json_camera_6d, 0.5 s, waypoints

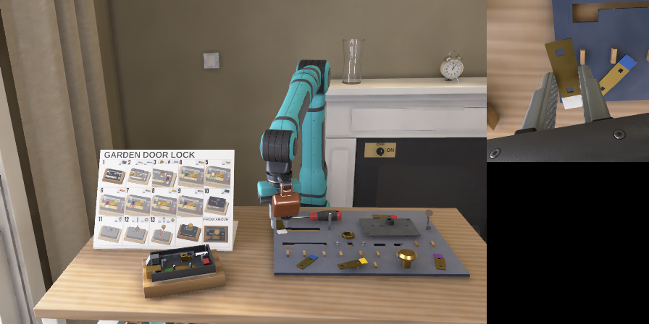R 100 169 1244, 4 94 33, 99 -8 11, 23. Camera 681, -3 -94 -33
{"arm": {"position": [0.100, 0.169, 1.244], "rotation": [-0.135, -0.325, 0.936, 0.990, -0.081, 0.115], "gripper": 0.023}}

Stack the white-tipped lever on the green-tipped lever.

{"arm": {"position": [-0.034, 0.193, 1.189], "rotation": [0.693, -0.260, 0.673, 0.720, 0.208, -0.662], "gripper": 0.000}}
